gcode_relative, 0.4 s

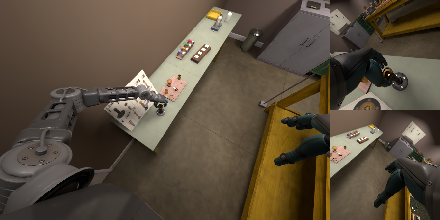R 421 -184 1466, 0 0 -100, 100 0 0, 96, tips 15 -12 123, 21 106 124, 4 106 125, -13 107 122. L 517 289 982, 0 0 -100, -73 69 0, 45, tips 15 -16 124, 24 -76 125, 7 -76 125, -10 -40 66. Base. Camera 210 35 1748, 35 24 -90, 57 -82 0

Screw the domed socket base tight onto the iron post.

T2 G91 G1 X-1.5 Y0.2 Z-1.5 A0.1 B0.2 C29.0 S44.2
